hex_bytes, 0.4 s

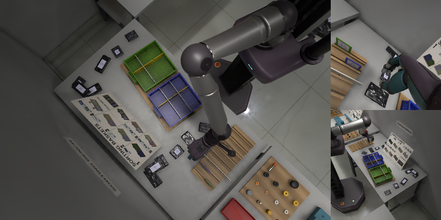R 155 1091 -28, -1 100 -1, -72 -1 -69, 22, tips 15 29 124, 24 65 125, 6 66 125, -10 41 66, -21 39 59. Base. Camera 1972, 0 99 16, 100 0 0

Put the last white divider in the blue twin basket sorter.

D096F989F81A8137E7CAB8008008008008008008007F3800800800800800800800800800800
